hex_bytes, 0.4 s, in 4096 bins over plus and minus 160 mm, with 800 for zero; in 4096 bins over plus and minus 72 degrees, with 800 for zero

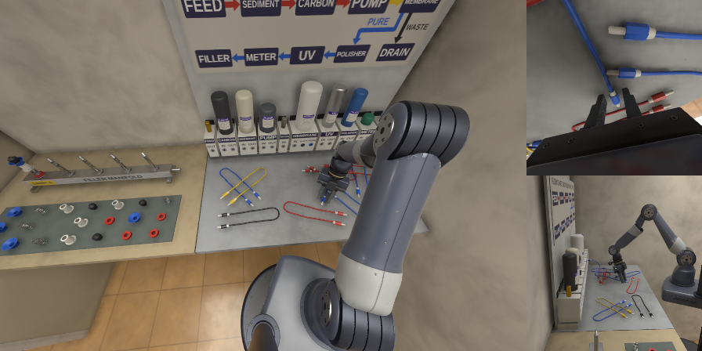R 260 663 357, -16 93 -32, 89 0 -45, 31. Base. Head 23 54. Camera 678, 0 81 58, 100 0 0

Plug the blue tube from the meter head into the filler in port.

7FF806800800800800FF0800800800800800
